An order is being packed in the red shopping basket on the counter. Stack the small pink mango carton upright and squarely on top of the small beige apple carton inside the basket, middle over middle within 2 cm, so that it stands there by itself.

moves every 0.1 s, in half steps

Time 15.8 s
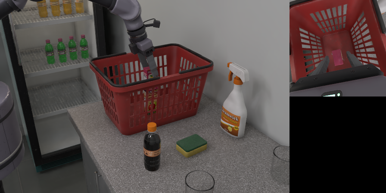C528 R504626542527595514547500412068e414537510

R485406493
R485402493
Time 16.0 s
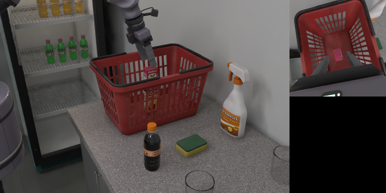C528 R503615542528595514547499412068e411532508

R488410494
R489426495
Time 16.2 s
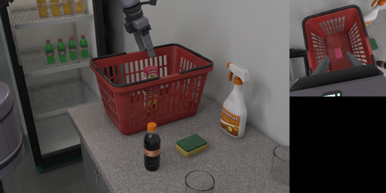C528 R501606541528595514547499412068e408528507

R493448497
R496470498
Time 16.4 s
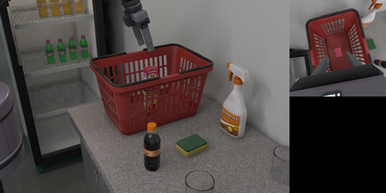C528 R501601541527595514547500412068e407526507

R499486498
hold
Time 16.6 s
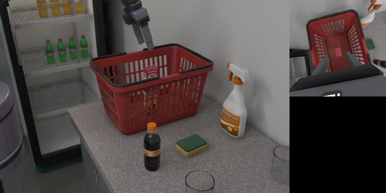C528 R501600541527595514547500412068e407526507

hold
hold
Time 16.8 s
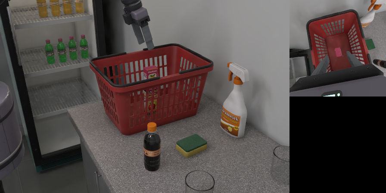C528 R501600541527595514547500412068e407526507

hold
hold
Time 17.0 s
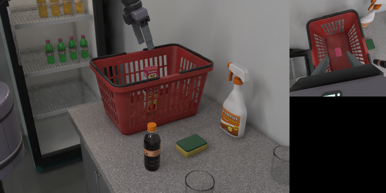C528 R501600541527595514547500412068e407526507

hold
hold
